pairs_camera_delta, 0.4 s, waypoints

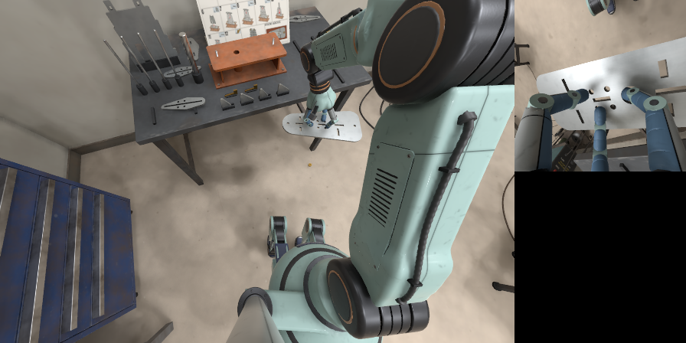R 250 -189 661, 35 50 80, -52 -60 60, 35, tips 0 -27 143, 29 22 149, -12 7 140. Base. Camera 1358, 0 -37 -93

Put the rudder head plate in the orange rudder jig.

position x=+0 y=-40 z=-96 rotation rx=+0.0 ry=+0.4 rz=-0.2 grip=-15 thumb thumb_x=+0 thumb_y=+1 thumb_z=+0 index index_x=-23 index_y=-19 index_z=-15 middle middle_x=+0 middle_y=+0 middle_z=+0
